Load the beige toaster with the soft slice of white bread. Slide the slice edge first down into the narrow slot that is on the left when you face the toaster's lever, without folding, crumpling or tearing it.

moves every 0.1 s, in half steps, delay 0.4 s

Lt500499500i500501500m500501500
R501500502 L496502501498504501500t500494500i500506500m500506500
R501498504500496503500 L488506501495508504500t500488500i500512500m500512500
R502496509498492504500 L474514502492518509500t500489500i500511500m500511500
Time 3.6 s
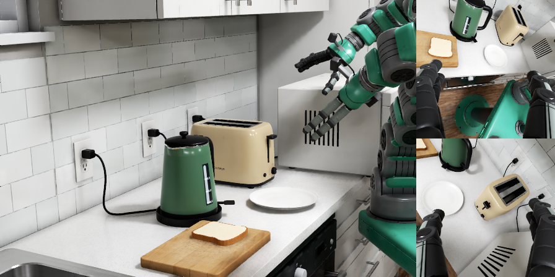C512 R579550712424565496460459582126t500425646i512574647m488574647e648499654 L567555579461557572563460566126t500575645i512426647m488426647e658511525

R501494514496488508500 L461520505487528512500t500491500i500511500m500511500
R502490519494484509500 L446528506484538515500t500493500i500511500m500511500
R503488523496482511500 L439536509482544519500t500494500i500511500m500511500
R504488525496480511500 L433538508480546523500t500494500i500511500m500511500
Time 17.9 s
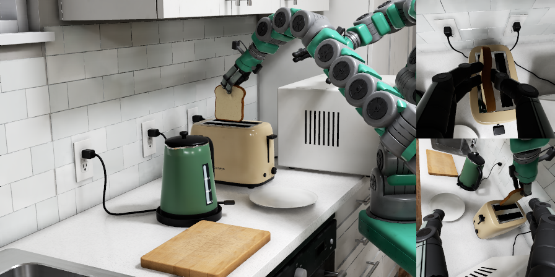C512 R581543723420546462442456568126t500425646i512574647m488574647e663498694 L516558731447573543562499578005t500511645i512489646m488489646e584530651

L493516508500506500500
L500518503
L501526502
L501532502
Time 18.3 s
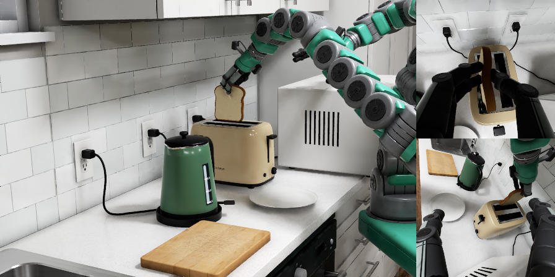C512 R581543723420546462442456568126t500425646i512574647m488574647e663498694 L515558732448573544564499577005t500511645i512489646m488489646e583531651

L500542500e508508494
L500546500e508510494
L501550502
L500552497
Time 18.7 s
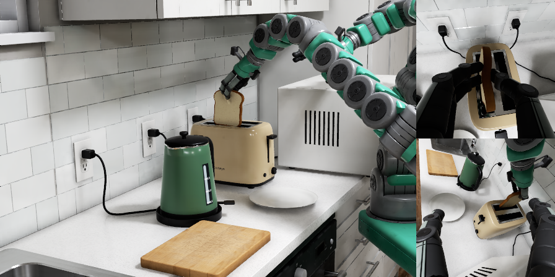C512 R581543723420546462442456568126t500425646i512574647m488574647e663498694 L515564732448573545565500576005t500511645i512489646m488489646e583533650

L500540500
L500532500
L500522500
L500512500
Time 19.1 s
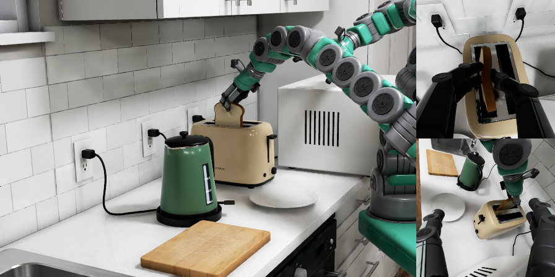C512 R581543723420546462442456568126t500425646i512574647m488574647e663498694 L515573732448573545565499576005t500511645i512489646m488489646e585534649

hold
hold
hold
hold
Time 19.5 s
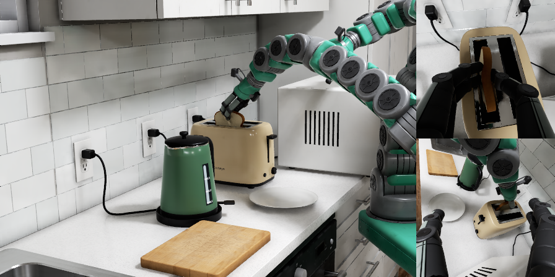C512 R581543723420546462442456568126t500425646i512574647m488574647e663498694 L515579732448573545565499576005t500511645i512489646m488489646e587536649

Lt500503501i500497501m500498501
Lt500513501i500488501m500488501
Lt500524501i500478501m500477501
Lt500524500i500477500m500476500
Lt500516499i500484499
